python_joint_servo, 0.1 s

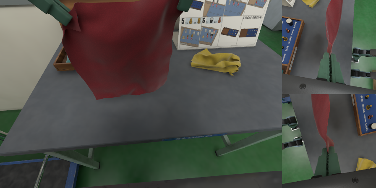R joints 163 30 -90 92 -55 95 -24, 478 -98 286, 6 20 -98, 100 1 6, 2. L joints 149 47 -79 103 -51 78 -28, 476 114 271, 4 -62 -78, -100 1 -6, 2. Torso joints 262. Base. Head -4 53. Camera 231 -5 354, 60 -4 -80, -7 -100 0
right.servo_j([2.850, 0.530, -1.565, 1.598, -0.954, 1.661, -0.416])
right.gripper.move(0.002)
left.servo_j([2.605, 0.822, -1.376, 1.790, -0.893, 1.357, -0.493])
left.gripper.move(0.002)
torso.move(0.262)
base.move(0.000, 0.000, 0.000)
head.move(-0.069, 0.926)

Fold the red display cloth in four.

right.servo_j([2.791, 0.515, -1.506, 1.555, -1.053, 1.677, -0.431])
right.gripper.move(0.000)
left.servo_j([2.599, 0.797, -1.385, 1.738, -0.943, 1.347, -0.541])
